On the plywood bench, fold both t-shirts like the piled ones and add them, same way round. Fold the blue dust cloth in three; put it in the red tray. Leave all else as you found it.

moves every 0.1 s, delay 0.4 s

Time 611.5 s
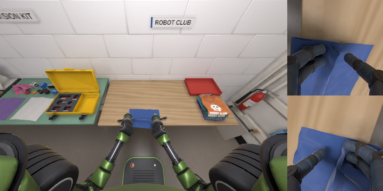C552 R539708341523586545533536413032t500476646i512523647m488526647e569658223 L475708343500591541489459591031t500524646i512475647m488477646e442658226 E500552

hold
Rm500498500
hold
Rm500498500
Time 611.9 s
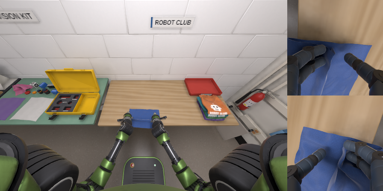C552 R539708342523586545533536413032t500476646i512523647m488526648e569658224 L475708344500591541489459591031t500524646i512476647m488477646e442658227 E500552

Rm500499499
Rm500499499
Rm500499499
hold
R500498499 L500499499
R500495499500500501500 L500495499
R500491498501500502500 L500491498
R500486497502500503500 L500485497501500500500
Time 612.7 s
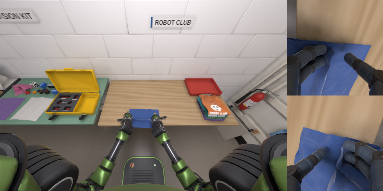C552 R539708342523586545533536413030t500476646i512523647m488523646e569658224 L475708344500591541489459591030t500524646i512477647m488477646e442658227 E500552

R501482496504500503500 L500482496503500500500
R501479494505500505500 L501480493504500500500
R500479491506501506500 L501480491505500500500
R499481487506501507500 L502481487506501500500
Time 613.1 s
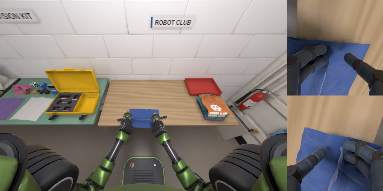C552 R539706341522586545532538413030t500476646i512523647m488523646e569658223 L475706344500591541489459591030t500524646i512477647m488477646e442658226 E500552

R499484484507501507500 L502484485507501499500
R499487482507501508500 L503486482507502499500
R498489481507501508500 L504489480508503499500
R498491480507501508500 L505491479508503499500
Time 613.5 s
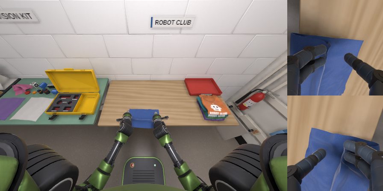C552 R538699339517585550529545415030t500476646i512523647m488523646e572656218 L475699342500589546489455588030t500524646i512477647m488477646e440657223 E500552

R497493480507500507500 L505493479508503499500
R498495483506500506500 L504495482506502499500
R498497487504500504500 L503497486505502499500
R499498492 L502498492
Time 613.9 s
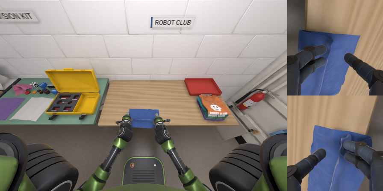C552 R538695334510582557524554419030t500476646i512523647m488523646e576654212 L477695336502585553491447584030t500524646i512477647m488477646e434655216 E500552

R500499496501501501500
hold
hold
hold
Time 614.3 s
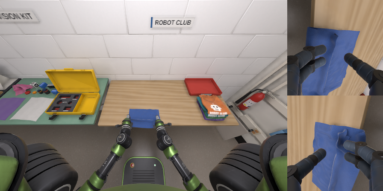C552 R537694329506579561521559422030t500476646i512523647m488523646e581651208 L478694331504581558492442581030t500524646i512477647m488477646e429652213 E500552

L500500499
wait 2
R497501496501501502500t500492500i500508500m500508500 L503501496502501501500t500508500i500492500m500492501
R494503492503502505500t500487500i500513500m500513500 L506502491504501502500t500513500i500487500m500487501
R490505486506503508500 L511505485508502504500m500488500
R487506483509504509500 L514507481511503504500i500493499
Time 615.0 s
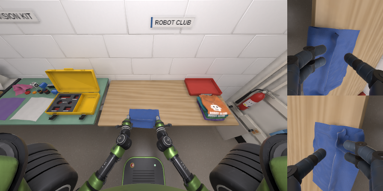C552 R537694329506579562520560422030t500476646i512523647m488523646e581651207 L478694331505581559492442581030t500524646i512477647m488477646e429652212 E500552

R486508480511504510500 L515509478513503505500
R486510480513503510500 L515510478515503504500
R489512480514502510500 L512512479516503504500
R492513481516501508500 L509514479517502503500
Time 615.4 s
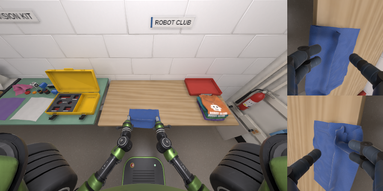C552 R535695326503576565515564424053t500464646i512534647m488534646e586650208 L480695328503578563495437578053t500536646i512466647m488466647e423651214 E500552

R496516481517500506500 L505516480518502502500
R498518482517499504500 L503518481518502501500
R499519483518498503500 L501519483518502500500
R500520484518498502500 L500521484518501499500
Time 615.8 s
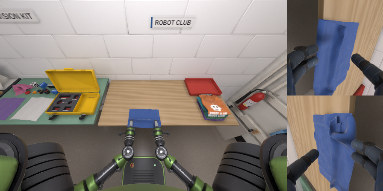C552 R531698321499568573506573432055t500463646i512535647m488535646e593649212 L484697322502568573500427568056t500537646i512464646m488464647e416650219 E500552

R500522487518499501500 L500522487518501499500
R500523490518500501500 L500522490517501499500
R500523494518500500500 L500523494517500500500
R500523498518500500500 L500523498517500500500
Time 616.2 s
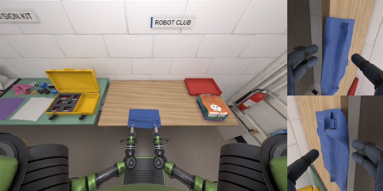C552 R530704314495550587502587450055t500463646i512536647m488536646e599650222 L485704315503549587503413549056t500537646i512464646m488464647e413651229 E500552

R499523503517500500500 L500523503517500500500
R499522508515501501500 L500522508516500500500
R499518515511501501500 L500518515511500500500
R499512521 L500513521
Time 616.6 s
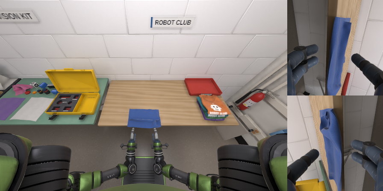C552 R530710311494533594501594467055t500463646i512536647m488536646e594653228 L485710312504533594502406533056t500537646i512464646m488464647e418654234 E500552

R500507525 L499507525
R500504526 L499504527
R500503525 L499502527
R500502524 L499501526
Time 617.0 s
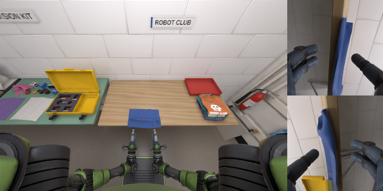C552 R529716314494515599501599485055t500463646i512536647m488536646e580657232 L485716314505515599501401515056t500537646i512464646m488464647e432658237 E500552

R500500520 L499500522
R500500515 L500500517
L499500510
hold
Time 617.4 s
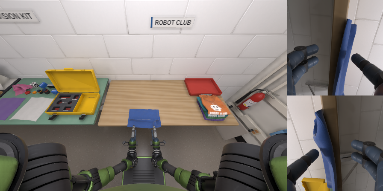C552 R529718323494513599501599487055t500463646i512536647m488536646e570659233 L485719324505514599501401514056t500537646i512464646m488464647e441659237 E500552

R500500501
hold
hold
hold
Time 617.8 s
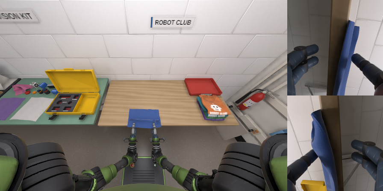C552 R529719328494513599501599487055t500463646i512536647m488536646e568659233 L485719329505514599501401514056t500537646i512464646m488464647e443660238 E500552

R500500499 L500500500
R500501498 L501502500501499500500
R500502498500500499500 L501503500
R500503499 L501503500
R500503500 L500504500
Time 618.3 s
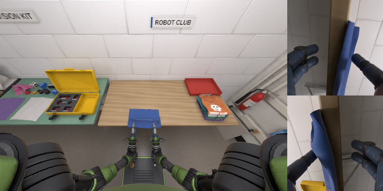C552 R529719328495514599501599486055t500463646i512536647m488536646e568659234 L485719330505514599501401514056t500537646i512464646m488464647e443660238 E500552

R500503500 L500504500
R500503499 L500504500
R500504499 L500504499
R500504499 L500504499
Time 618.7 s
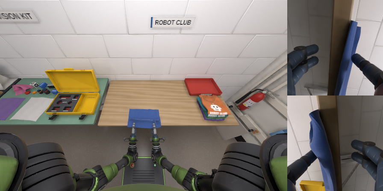C552 R529720328495514599502599486055t500463646i512536647m488536646e568659234 L485720330504513599501401513056t500537646i512464646m488464647e445660239 E500552

R500504500 L500504499
L500503500
hold
hold
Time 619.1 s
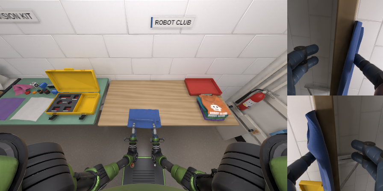C552 R529721328495514599502599486055t500463646i512536647m488536646e567660235 L485721330504513599501401513056t500537646i512464646m488464647e446660241 E500552

hold
R500500498 L500500498
R500500497 L500500496
R500500495 L500500494t500499500
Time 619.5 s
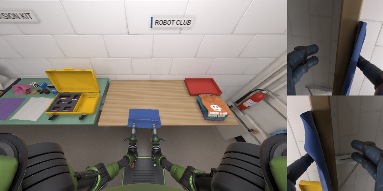C552 R529722328495514599502599486055t500463646i512536647m488536646e566660236 L485722330504513599501401513057t500538646i512464646m488464647e448660242 E500552

R500500495 L500500492
R500500494 L500500491
R500500494500499501500 L500500491
R500500493 L501500491
R500500494 L500500491
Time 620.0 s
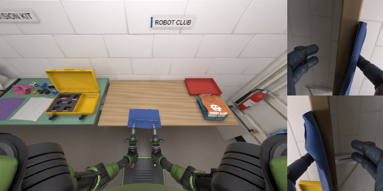C552 R529722327495514599502599486055t500463646i512536647m488536646e566660236 L485722329504513599501401513057t500538646i512464646m488464647e447660241 E500552

R500500495500500500500 L500500492t500498499
R500500496 L500500494499500500500
L500500496t500500499
Lt500501500
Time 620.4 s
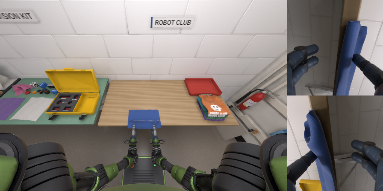C552 R529722325494514599501599486055t500463646i512536647m488536646e567660236 L485722326504513599501401513057t500538646i512464646m488464647e446660241 E500552

R500499499
hold
hold
hold
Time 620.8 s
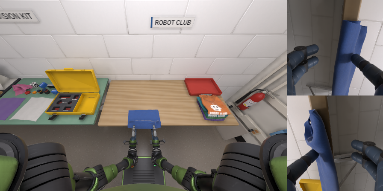C552 R529722324494514599501599486055t500463646i512536647m488536646e568660235 L485723325504514599501401514055t500536645i512464646m488464647e445660240 E500552

R500498500 L500498500
R500497500 L500496500
R500495501 L500494501501501499500
R500494501 L500493501
R500493502 L500492502
R500493502 L500492503
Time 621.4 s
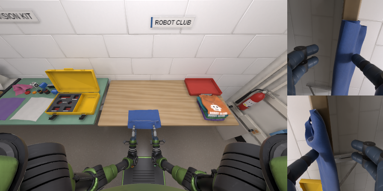C552 R529722324494514599501599486055t500463646i512536647m488536646e568660235 L485722325504514599501401514056t500537645i512464646m488464647e444660240 E500552

R500493504 L499493504
R500493505 L499493505
R500494506 L500494506
R499495507 L500495506
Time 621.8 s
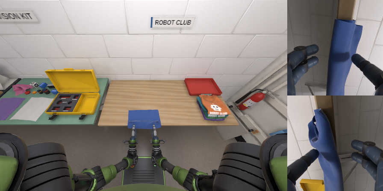C552 R529720325494514599501599486055t500463646i512536647m488536646e569659233 L485720325505514599500401514056t500537645i512464646m488464647e442660238 E500552

R499495507 L500496506
R500495506 L500495506
R500494503500501500500 L500494503
R500493499 L500493500
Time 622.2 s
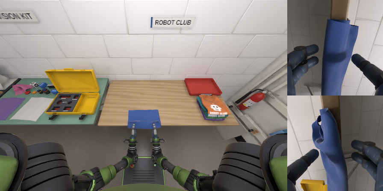C552 R530718327494514599501599486055t500463646i512536647m488536646e570659232 L485718327505513599500401513056t500537645i512464646m488464647e441659237 E500552

R500494496 L500494496
R500494493 L500494494
R501494493 L500494493
R500493494 L500493494
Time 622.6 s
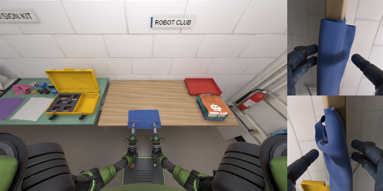C552 R529716328495514599501599486055t500463646i512536647m488536646e570659231 L485716329505514599500401514056t500537645i512464646m488464647e441659236 E500552

R500493496 L500493495
R500492497 L500492497
R500493498 L500493498
R500494499 L500494499
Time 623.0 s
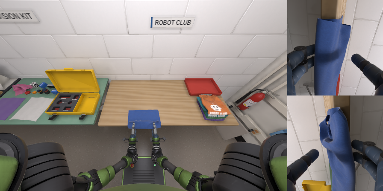C552 R529714327495514599501599486055t500463646i512536647m488536646e572659230 L485714327505513599500401513056t500537645i512464646m488464647e439659235 E500552

hold
R500498500
L500499500
hold
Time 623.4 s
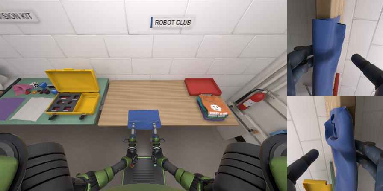C552 R529712326495514599501599486055t500463646i512536647m488536646e575658228 L485712326505514599500401514056t500537645i512464646m488464647e436658233 E500552

hold
R500500499t500505500i500495500m500495500 Lt500495500i500505500m500505500
R500500499500499500500 L500499499500499501500
R500500498t500505500i500495500 Li500505500m500505500
Rt500505500i500494500m500495500 Lt500496500i500505500m500505500
Rt500505500i500494500m500495500 L500500498t500496500i500505500m500505500
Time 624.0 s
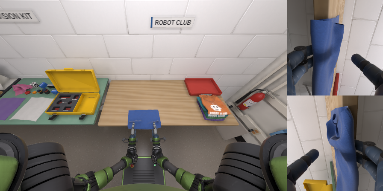C552 R529712326495514599501599486054t500464646i512535647m488535646e575658228 L485712326505513599500401513055t500536645i512465646m488464647e436658233 E500552

Rt500505500i500494500m500495500 Lt500496500i500505500m500505500
R500500499t500505500i500494500m500495500 L500500498t500496500i500505500m500505500
R500500498t500505500i500494500m500495500 Lt500496500i500505500m500505500
Rt500505500i500494500m500495500 Lt500496500i500505500m500505500
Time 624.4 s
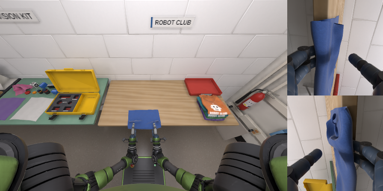C552 R529712326494514599501599486043t500469646i512529647m488530646e575658228 L485711326504514599501401513044t500531645i512470646m488470647e436658233 E500552

Rt500505500i500494500m500495500 L500500499t500496500i500505500m500505500
Rt500505500i500494500m500496500 Lt500496500i500505500m500505500
R500500499t500505500i500494500m500495500 L500500498t500496500i500505500m500505500
R500501498t500505500i500494499m500496500 L500501498t500496500i500505500m500505500
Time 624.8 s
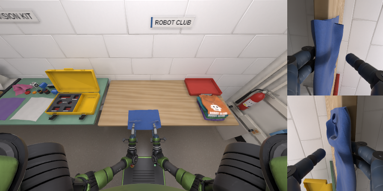C552 R529712325494514599501599486030t500476646i512522647m488524646e575658228 L485712326504514599501401513033t500526645i512476646m488476647e436658233 E500552

Rt500505500i500494499m500495500 Lt500496500i500505500m500505500
Rt500505500i500494500m500495500 Lt500496500i500505500m500505500
R500501499t500505500i500495500m500495500 L500501499t500496501i500505500m500505500
Rt500505500i500495500m500495500 Lt500496501i500505500m500505500
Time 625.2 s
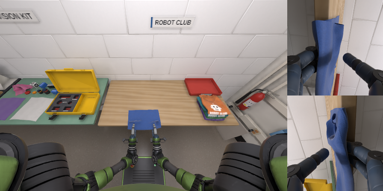C552 R529712325494514599501599486017t500482646i512515647m488518646e575658228 L485712326504514599501401513022t500521645i512482646m488482647e436658234 E500552

R500501499t500505500i500494500m500495500 L500501499t500496500i500505500m500506500
R500501499t500505500i500495500m500495500 L500501499t500494500i500505500m500506500
Rt500506500i500495500m500495500 Lt500494500i500505500m500506500
Rt500506500i500494500m500495500 L500501500t500495500i500505500m500506500
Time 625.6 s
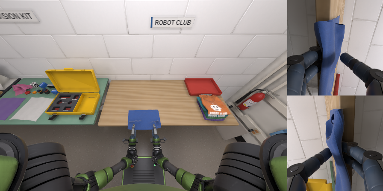C552 R529712325494514599501599486006t500488646i512509647m488513646e575658228 L485712325504513599501401513013t500517646i512487647m488487647e436658234 E500552

Rt500507499m500494500 Lt500494500i500505500m500506500
Rt500502498m500493499 Lt500494500i500506500m500506500
Rt500502498i500495498m500492499 L500500499t500493499i500506499m500505499
Rt500511496i500491496m500493497 Lt500491496i500507497m500509496
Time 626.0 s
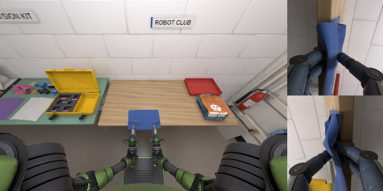C552 R529713325494514599501599486000t500492647i512506648m488509647e575658228 L485713325504513599501401513000t500511646i512493647m488493647e436658234 E500552

Rt500518492i500487493m500490494 Lt500483492i500513494m500515493
Rt500523489i500483491m500487492 Lt500478488i500517491m500519490
Lm500518491
Li500516492
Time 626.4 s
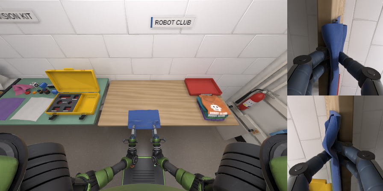C552 R529713325494514599501599486000t500491647i512504648m488505648e575658228 L485713325504513599501401513000t500510648i512495648m488495649e436659234 E500552

hold
hold
hold
R501496501498500500500 L499496501497500500500
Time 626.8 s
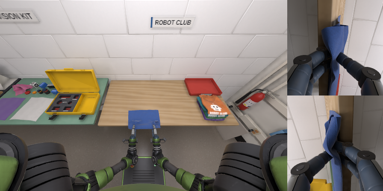C552 R529713325494514599501599486000t500493647i512504648m488506647e575658228 L485713325504514599501401513000t500508646i512496647m488496648e436659234 E500552

R501491503496500500500 L499491502495500499500
R501485505492501501500 L498484504491500499500
R501480506488501501500 L498479506488500498500
R501478507485500501500 L498478507484500498500
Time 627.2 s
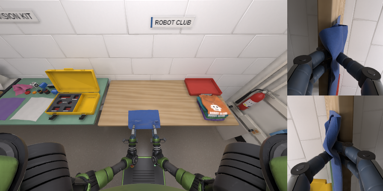C552 R529713325494514599501599486000t500493647i512504648m488506647e575658228 L485713325504514599501401514000t500508646i512496647m488496648e436658234 E500552

R501478508483500501500 L499478508483501498500
R501480509482500501500 L499480508482501498500
R501483509481500501500 L499483508481500498500
R501485509481500501500 L499485508481500498500
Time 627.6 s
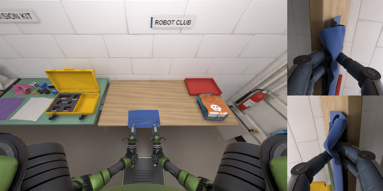C552 R530708327494526596500597474000t500493647i512504648m488506647e581656222 L485707327504527596500404527000t500508646i512496647m488496648e429656228 E500552

R500486509481500501500 L499486509481500499500
R500487510481500500500 L499487509481500499500
R500488510481500500500 L499488509481500499500
R501489511481500500500 L499489510481499498500
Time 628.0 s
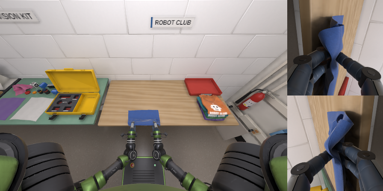C552 R530703330494543590499590457000t500493647i512504648m488506647e584654217 L485703330505544590498410544000t500508646i512496647m488496648e425654223 E500552

R501489512481501501500 L499489511481499498500
R500489513481501501500 L499489512481499498500
R500489513481501501500 L499489512481499499500
R500490514481501501500 L498490512481499499500
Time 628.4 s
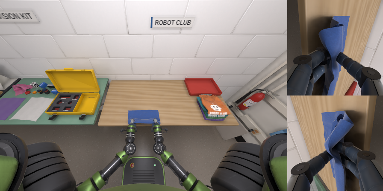C552 R530700333494562578498579438000t500493647i512504648m488506647e583653213 L485700333505562578497422563000t500508646i512496647m488496648e425653219 E500552

R500490514481501500500 L499491513481498499500
R500491514480502500500 L499492513481498499500
R500493514480502499500 L499493513480498499500
R500494514480501500500 L499494513480499499500
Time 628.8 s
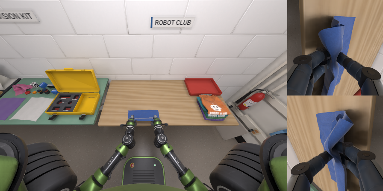C552 R530696337494579562496561421000t500493647i512504648m488506647e576655215 L485696337505579561495439579000t500508646i512496647m488496648e432655219 E500552

R500496514480501499500 L499495513480499500500
R500496514480501500500 L499497512480499500500
R500498513480501499500 L499498512480499500500
R500499513480501499500 L499499512480499500500
